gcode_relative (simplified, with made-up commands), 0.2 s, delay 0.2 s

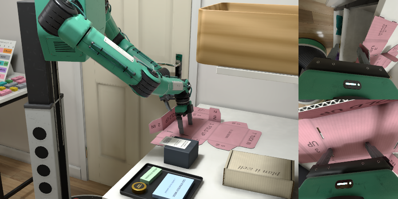R 537 137 16, 16 -6 -99, 34 94 0, 110. L 471 387 8, 39 -14 -91, 85 -32 42, 60. Base. Camera 546 -1505 749, -11 93 -34, 99 12 1

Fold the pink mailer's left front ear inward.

T1 G91 G1 X0.0 Y0.0 Z0.0 A0.0 B0.0 C0.0 S110.0
T2 G91 G1 X11.1 Y-19.9 Z11.2 A2.7 B6.7 C0.2 S70.3
M100 (base) -0.1 0.1 0.0
